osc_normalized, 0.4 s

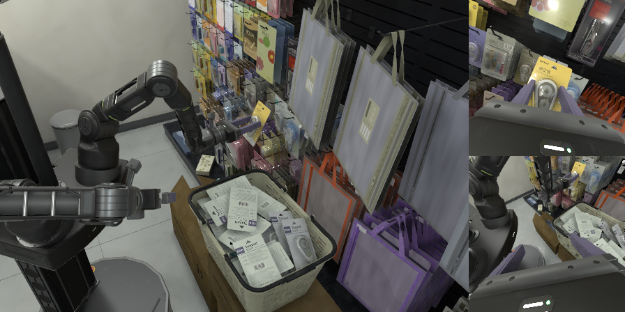R 410 -88 1148, -14 73 -67, 96 27 9, 110. L 526 550 1028, 67 74 6, 73 -67 15, 57. Camera 834 -711 1843, -23 76 -61, 95 30 1

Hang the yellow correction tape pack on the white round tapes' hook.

[0.000, 0.000, 0.000, 0.000, 0.000, 0.000, -1.00, 0.009, -0.008, 0.033, 0.000, 0.000, 0.000, 0.08]
